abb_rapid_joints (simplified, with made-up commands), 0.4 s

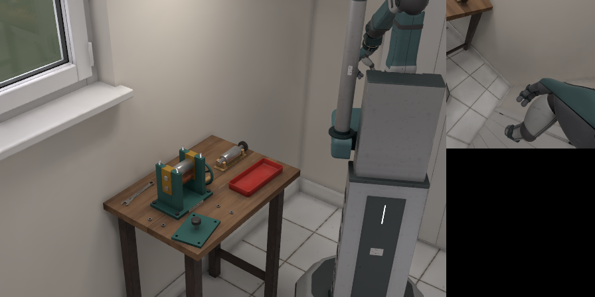R joints -12 -9 138 25 -45, 404 61 296, 4 -43 -90, 63 72 -31, 52, tips 15 13 124, 24 81 125, 7 80 125. Torso joints 658. Base. Camera -1842 323 1266, 85 13 -52, 15 -99 0
MoveAbsJ [-12.2,-8.7,138.5,25.3,-45.3], v10, fine, tool0;
g_MoveTo 52.3;
Set_thumb [14.9,13.1,123.9];
Set_index [23.7,80.6,124.8];
Set_middle [6.7,80.3,124.9];
Set_torso [657.6];
Set_base [0.0,0.0,0.0];

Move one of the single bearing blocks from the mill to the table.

MoveAbsJ [-12.3,-8.7,138.5,25.3,-45.3], v300, fine, tool0;
g_MoveTo 52.5;
Set_thumb [15.1,13.1,123.6];
Set_index [23.7,80.8,124.8];
Set_middle [6.5,80.8,125.0];
Set_base [8.0,0.9,12.6];
